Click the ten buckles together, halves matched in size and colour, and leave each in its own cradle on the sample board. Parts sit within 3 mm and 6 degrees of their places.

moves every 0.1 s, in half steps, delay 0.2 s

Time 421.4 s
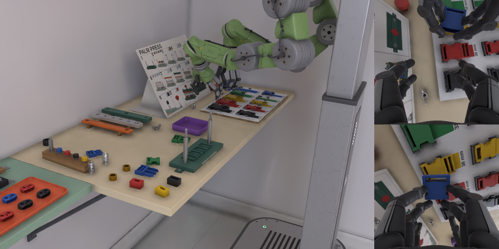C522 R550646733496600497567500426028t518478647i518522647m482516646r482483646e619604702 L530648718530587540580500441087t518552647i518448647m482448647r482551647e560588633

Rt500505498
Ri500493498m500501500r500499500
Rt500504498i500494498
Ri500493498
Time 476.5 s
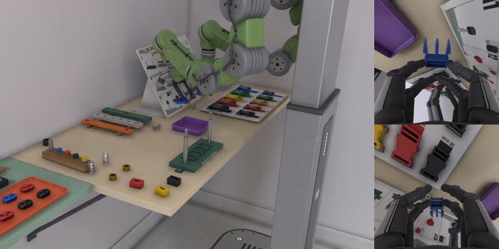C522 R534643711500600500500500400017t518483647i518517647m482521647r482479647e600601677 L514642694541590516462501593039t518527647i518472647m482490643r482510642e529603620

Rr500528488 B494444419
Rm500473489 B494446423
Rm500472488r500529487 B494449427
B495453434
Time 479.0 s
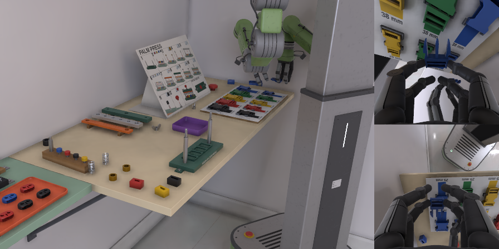C522 R620642759500600500452500412018t518483647i518517647m482520647r482480647e661601697 L594642753543590495511500599039t518527647i518472647m482490643r482510642e571602682

R511548469490500482500e500492500 L509538556502546499500
R507536478494500487500r500532483 L509536558502546499500
R504518488 L507526544503536501500
R502502495499500498500m500468483 L504514524503520501500
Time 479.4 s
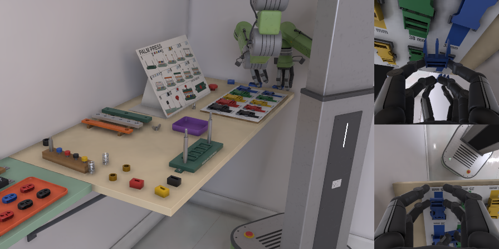C522 R622652753512599493452500412025t518479647i518521647m482520646r482480647e662600697 L595649762541590484536501593039t518527647i518472647m482490643r482510642e572600698

hold
hold
Rm500469484
Rr500532484
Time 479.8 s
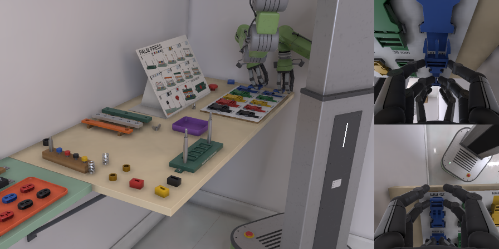C522 R623653753514599493452500412025t518479647i518521647m482520646r482480646e662600697 L596651767539590479548500588039t518527647i518472647m482490643r482510642e573598702

Rr500531484
hold
Rm500469485
hold
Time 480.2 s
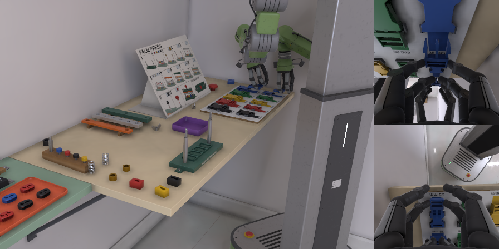C522 R622653753514599493452500412025t518479647i518521647m482520646r482480646e662600697 L596651767539590479547500588039t518527647i518472647m482490643r482510642e573598702

R499508496 L501508497
R499522498500498500500 L501524497
R499528498m500470485r500531485 L501530497500498500500
R500522500 L501524497
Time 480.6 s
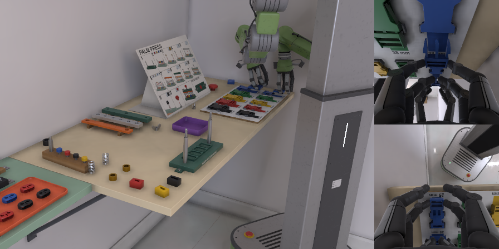C522 R622655752514599493453500412025t518479647i518521647m482520646r482480646e662601697 L596654767539590479547500588039t518527647i518472647m482490643r482510642e573599702

R496514499m500470486r500530485 L496512501
R492506501 L491504503
R487502505 L483504506
R484502508 L475504508
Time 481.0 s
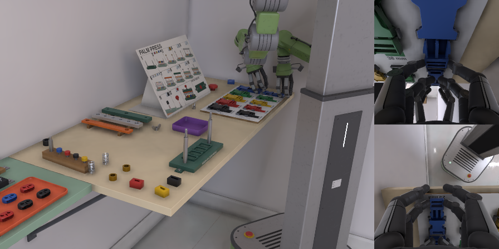C522 R622658753514599493453500412025t518479647i518521647m482520646r482480646e661603698 L596657767539590480546500589038t518527647i518472647m482490643r482510642e572599703

R480502509r500530486 L472504512t500487496i500518495m500501499r500499500
R478502510m500471487 L472504512t500487497
R481500506t500494500i500506500m500477489r500524488 L477502508t500494499i500509499m500501500
R489498504t500488500i500512500m500483491r500517491 L484500503t500501500i500500501m500499501r500501500
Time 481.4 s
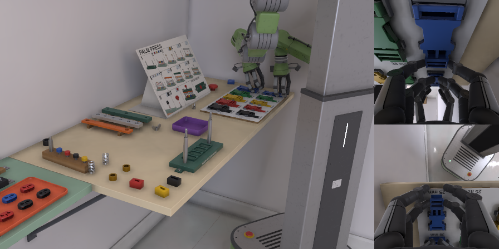C522 R618658755514599493453500412025t518479647i518521647m482520646r482480646e659603701 L591657770539590480546500589038t518527647i518472646m482491642r482510642e571598706

Rt500484500i500516500m500491494r500509493 L492498501i500499500m500498501r500502500
Rt500487500i500513500m500495495r500506495 Lt500501499i500498499m500497500r500503500
Rt500501500i500501500m500489495r500511495 L499500496t500502499i500498499m500497500r500503500
Rt500501500i500501500m500495498r500505498 Lt500503500i500497500m500496500r500504500
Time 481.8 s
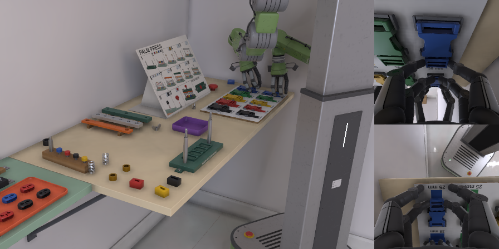C522 R617658756514599493453500412055t518464647i518535647m482521644r482479643e658603702 L589657771539590479546500589042t518529647i518471647m482489643r482511642e570597707

Rm500498499r500502499 Lt500509500i500490500m500483503r500517503
Ri500501500m500500501r500499500 Lt500513500i500483500m500475503r500524504
R499498498m500502501r500497501 Lt500516500i500476499m500472503r500528503
Rm500505502r500495502 Lt500517500i500472498m500474502r500525502
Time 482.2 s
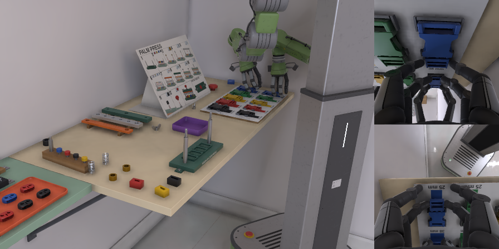C522 R617658756514599493453500412055t518465647i518535647m482522643r482478643e658603702 L589657771539590480546500589059t518538646i518462646m482475645r482526645e570597706

Rm500507502r500493503 Lt500510500i500478498r500517501
Rm500510502r500490503 Lt500504500i500492500m500490500r500510500
Rm500509502r500491502 Li500494499
Rm500506501 Lt500497500m500499499r500500499
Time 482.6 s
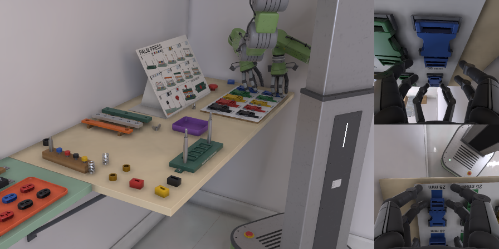C522 R617658756514599493453500412055t518465647i518535647m482529646r482471646e658603702 L589657771539590480547500589093t518553647i518443646m482450647r482550647e570597706

Lt500492500i500505500m500504500r500495500
Rm500502500 Lt500494500i500511500m500505500
Lt500497500i500513500m500505500r500494500
Li500506500m500505500r500495500
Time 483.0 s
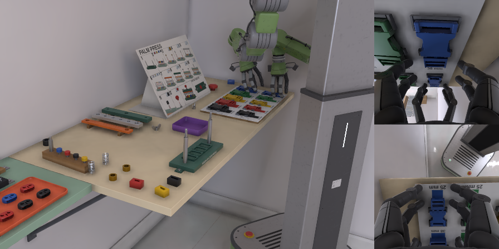C522 R617658756514599493453500412055t518465647i518535647m482535647r482465647e658603702 L589657771539590480547500589083t518546647i518448646m482452647r482548647e570597706

Li500505500m500505500r500496500
Lt500499500i500503500
Lt500498500
Lt500496500r500499500
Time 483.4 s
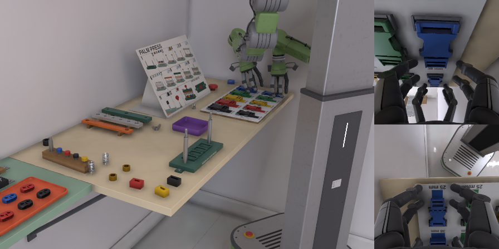C522 R617658756514599493453500412055t518465647i518535647m482535647r482465647e658603702 L589657771539590480546500589074t518546647i518456646m482457647r482543647e570597706

Li500506500m500506500r500493500
Lt500491500i500515499m500515499r500485499
R499492498 Lt500499500i500501500m500499500r500501500
R499482498 Li500496500
R499472498501504502500
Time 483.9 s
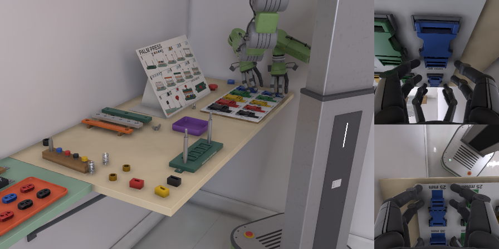C522 R617658756514599493453500412055t518465647i518535647m482535647r482465647e658603702 L589657771539590480546500589058t518539647i518465646m482466646r482534646e570597706

R500468500501512502500 Li500495501
R497468503501526502500t500494500i500506500m500506500r500494500 L501490497i500497501r500501500
R494472506501538504500t500489500i500511500m500511500r500488500 L501476497
R492478509504550505500t500485500i500515500m500515500r500484500 L496464495501490504500t500506500i500494500m500494500r500506500
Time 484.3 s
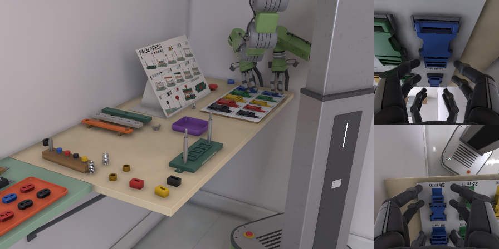C522 R616652756512599493448500415055t518464647i518536647m482536647r482465647e658599702 L589657771539590480546500589067t518542647i518458647m482458647r482542647e570597706

R491486510506562506500 L488456489503476508500t500512500i500490500m500489500r500511500
R489492510508568506500 L478464480505454513500t500515500i500486500m500485500r500515500
R489496510508568504500 L469482472505430520500
R487498511510568503500e500500500 L466496467501416523500
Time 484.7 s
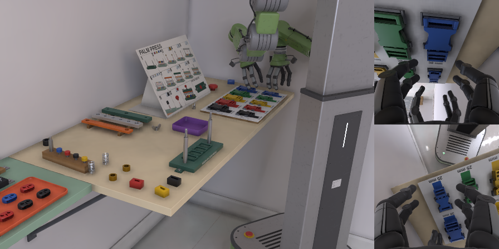C522 R614648758506600492419500441084t518449647i518550647m482550647r482449647e658596702 L587649770537592486536500593084t518550647i518450647m482451647r482549647e570599700

R489500510510570503500m500501500e500504500 L464498470498412524500i500498499
R487500513510570503500 L463500472494412525500
R487502513509570501500 L464500474491412524500
R489504512510566499500 L466504474486412522500
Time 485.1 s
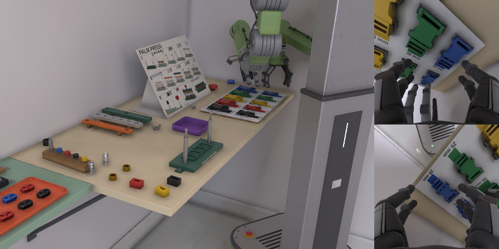C522 R612648761501600497401500488086t518449647i518551647m482551647r482448647e658596702 L580648764524597506476500597099t518558647i518443647m482442647r482557647e571604685

R489506510510562499500 L466506474484412520500
R490510508508550499500 L469512477484424516500
R493512504506538498500 L477516482487444511500
R497510503504524499500 L486514490491468505500
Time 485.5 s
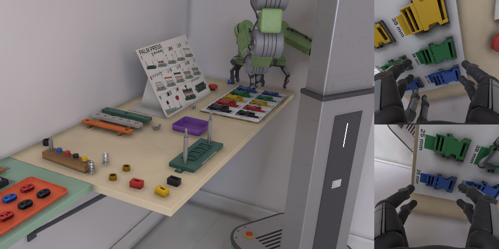C522 R609650764501600503406500534086t518449647i518551647m482552647r482448647e657595703 L572649759504600505423500564099t518558647i518442646m482442647r482557647e572603681

L494506496e499504504
Le499506503
hold
hold
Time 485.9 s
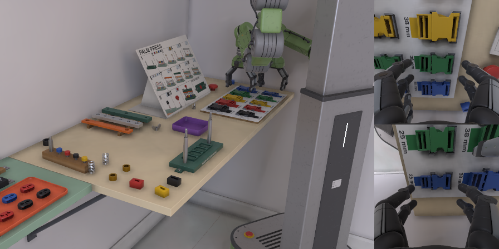C522 R608651765503600505412500547086t518449647i518551647m482552647r482448647e657596703 L569652758500600501412500547099t518558647i518442646m482442647r482557647e572603682

hold
R499518498
R499536498t500503500i500498500m500498500r500502500
R501538496t500509500i500493500m500492500r500508500
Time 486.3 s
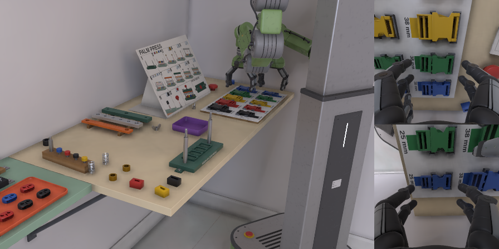C522 R608651765502600505412500547087t518449647i518551647m482552647r482448647e657596703 L569651758500600501412500548099t518558647i518442646m482442647r482557647e572603682

R501526497t500512500i500489500m500488500r500511500
R501512497i500489500m500488500r500511500
Rt500505500i500494500m500488500r500512500 L501502497
Rt500492500i500501500m500488500r500512500 L499520498
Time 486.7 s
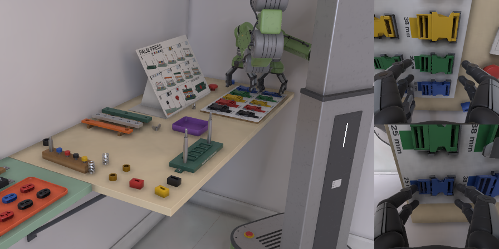C522 R608658765502600505412500547071t518458647i518545647m482543647r482456647e657598703 L569652758500600500412500548099t518558647i518442646m482442647r482557647e572603682

Rm500488500r500512500 L497536497498498501500t500496500i500503500m500502500r500497500
Rm500488500r500512500 L497536497t500490500i500509500m500508500r500492500
Rm500488500r500513500 L497524499t500487500i500513500m500512500r500488500
Rm500487500r500513500 L499512498t500491500i500513500m500512500r500488500
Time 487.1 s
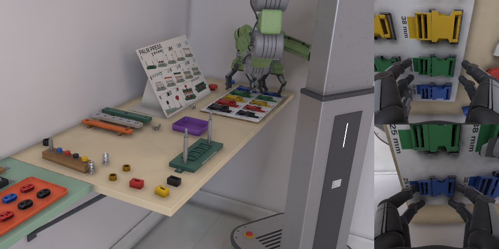C522 R608658765502600505412500547078t518451647i518546647m482529647r482470647e657598703 L569657757500600499412500547096t518556647i518444646m482443647r482556647e572605682

Rt500505500i500495500m500496499r500504499 Lt500498500i500513500m500512500r500488500
Rt500516499i500479498m500486494r500514494 Lt500501500i500510500m500509500r500492500
Rt500528496i500462492m500474485r500526485 Lt500486500i500528497m500527497r500473497
Rt500532492i500452484m500466478r500534478 Lt500472496i500545489m500544490r500455489
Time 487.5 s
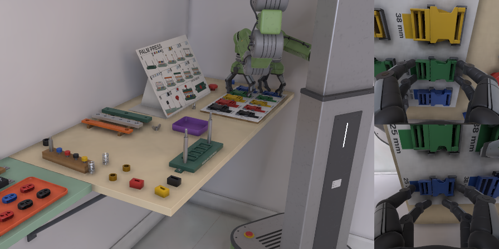C522 R608658765502600505412500547076t518453647i518545647m482518646r482482646e657598703 L569659758500600500412500547080t518549647i518452646m482452647r482548647e572605681

Rm500477485r500523485 Lt500469495i500549486m500548487r500451486
Rt500534490i500453482m500473485r500527485 Lr500454487
Rm500474485r500526485
hold
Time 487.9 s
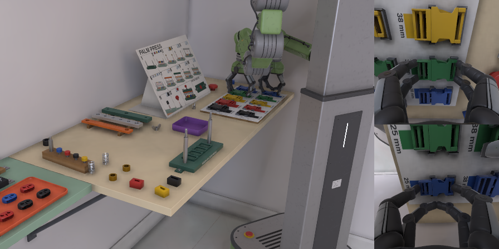C522 R608658765501600505412499547059t518462646i518537646m482505639r482495639e657598703 L569658758499600500412499547073t518545647i518456646m482455646r482545646e572605681

Rm500475482r500525483
Rt500532490
Rt500524494i500463489m500482488r500518488 Lt500480498i500536492m500535493r500464493
R499504498t500508499i500487498m500497497r500504497 L499504496t500493499i500513499m500512499r500487499
Rt500499500i500501500m500505500r500495500 L499502496t500501500i500499500m500499500r500501500
R499502498t500499500m500506501r500494501 Lt500501500i500499500m500499500r500501500
Rt500499500i500502500m500506501r500494501 Lt500501500i500499500m500499500r500501500
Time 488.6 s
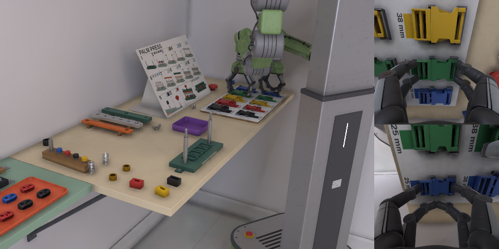C522 R608658765501600505412499547060t518462646i518538646m482506640r482494640e657598703 L569658758499600500412499547075t518546646i518455646m482455647r482545646e572605681

R499500498t500498500i500503501 L499500498t500502500i500499500m500499500r500502500
R499498498t500495500i500507501m500508502r500492502 L499498498t500505500i500495500m500495500r500506500
R499488498t500489500i500515500m500521504r500478504 L499486498t500512500i500488500m500489500r500512500
R503474497t500485501i500523500m500533505r500467505 L502472499t500503500i500497500m500497500r500503500
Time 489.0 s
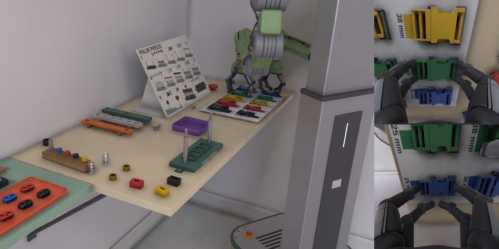C522 R608658765502600505412499547063t518459646i518539646m482512641r482488641e657598703 L569658758500600500412500547080t518548646i518452646m482452646r482548646e572605681

R518460485t500483500i500522499m500536503r500465503 L511460513t500504500i500496500m500496500r500504500
R539454472t500486500i500517499m500531501r500470501 L521456531t500502500i500497500m500497500r500503500
R572466450t500489500i500508500m500520500r500480500 L535466560
R593480439t500495500i500501500 L546486577i500498500r500502500
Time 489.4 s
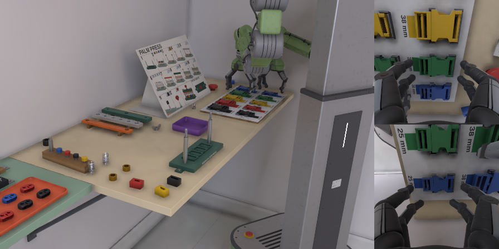C522 R611652763502600505412500547105t518441647i518563646m482547647r482453647e660595699 L570652760500600500412500547094t518555647i518445647m482445647r482555646e572602685

R584492444t500499500i500497501 L541504571
R559498461t500503500i500496501 L529514547
R528500478t500504500i500495500r500501500 L514512523
Rt500504500
